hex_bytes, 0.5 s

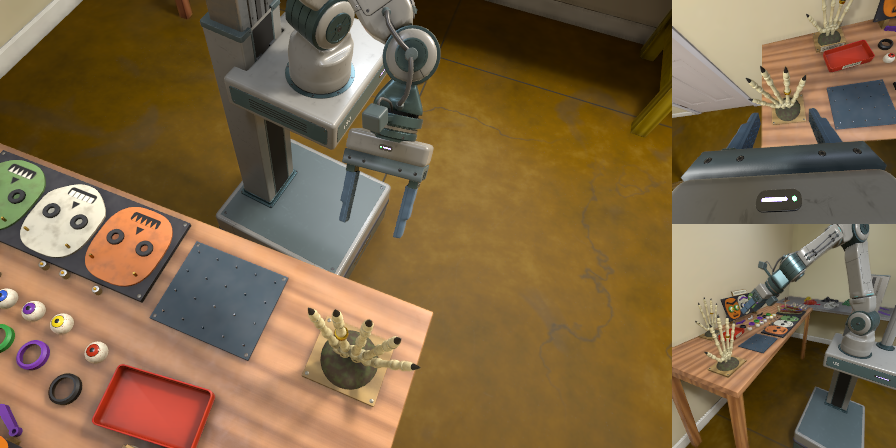R 70 577 318, -18 70 -69, -92 13 37, 70. Base. Camera 871, 3 88 48, 100 -3 0

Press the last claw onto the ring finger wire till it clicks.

7FD8077E18008008005C7800800800
